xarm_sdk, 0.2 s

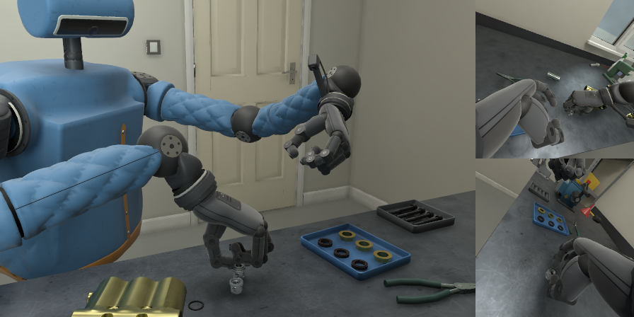R 548 -208 19, 2 1 -100, 93 36 2, 5, tips 17 31 108, 25 60 109, 6 44 75, -13 40 67. L 596 -56 153, -62 -54 -58, -74 64 20, 13, tips 17 -26 108, 26 -67 109, 6 -44 75, -13 -40 66. Camera 757 -779 365, -34 90 -27, 94 35 0
right.set_servo_cartesian([548.1, -208.0, 18.8, 178.7, -0.3, 111.0])
right.set_gripper_position(40)
right.move_thumb(17.3, 30.7, 107.6)
right.move_index(25.1, 59.5, 108.8)
right.move_middle(5.6, 44.0, 75.1)
right.move_ring(-13.1, 40.1, 66.8)
left.set_servo_cartesian([595.7, -55.8, 152.8, 160.9, -52.5, -115.4])
left.set_gripper_position(115)
left.move_thumb(17.1, -25.9, 107.7)
left.move_index(25.8, -67.2, 109.0)
left.move_middle(5.6, -43.7, 74.7)
left.move_ring(-13.1, -40.2, 66.5)

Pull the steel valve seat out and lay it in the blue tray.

right.set_gripper_position(4)
right.move_thumb(17.3, 33.3, 107.6)
right.move_index(25.1, 54.6, 108.8)
right.move_middle(5.6, 44.0, 75.2)
right.move_ring(-13.1, 40.8, 66.9)
left.set_gripper_position(116)
left.move_thumb(16.7, -25.8, 108.0)
left.move_index(25.5, -67.6, 108.8)
left.move_middle(5.6, -43.8, 74.8)
left.move_ring(-13.1, -40.2, 65.8)
